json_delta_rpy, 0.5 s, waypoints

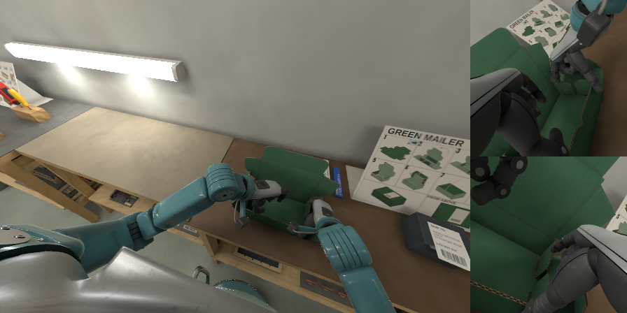R 404 -133 64, 15 12 -98, 97 -23 12, 73, tips 15 -14 122, 16 105 124, 6 43 74. L 374 -9 120, 1 -25 -97, -71 68 -19, 30, tips 16 -16 107, 16 -78 108, 6 -44 74. Base. Head 19 47. Camera 127 26 587, 65 22 -73, 32 -95 0

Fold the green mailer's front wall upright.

{"right": {"position": {"x": -1.2, "y": -0.7, "z": -13.8}, "rotation": {"roll": 0.1, "pitch": 3.2, "yaw": 0.1}, "grip": 0.59, "thumb": {"thumb_x": -0.1, "thumb_y": 6.3, "thumb_z": 1.7}, "index": {"index_x": 0.1, "index_y": -15.3, "index_z": 3.2}, "middle": {"middle_x": 0.2, "middle_y": 0.3, "middle_z": -0.3}}, "left": {"position": {"x": 50.7, "y": 97.1, "z": 13.5}, "rotation": {"roll": -0.2, "pitch": -2.1, "yaw": 18.2}, "thumb": {"thumb_x": 0.1, "thumb_y": 0.1, "thumb_z": 0.1}, "index": {"index_x": 0.0, "index_y": -0.1, "index_z": 0.0}, "middle": {"middle_x": 0.0, "middle_y": 0.0, "middle_z": 0.1}}, "base": {"forward": 0.1, "left": 0.0, "turn_left": 0.0}}
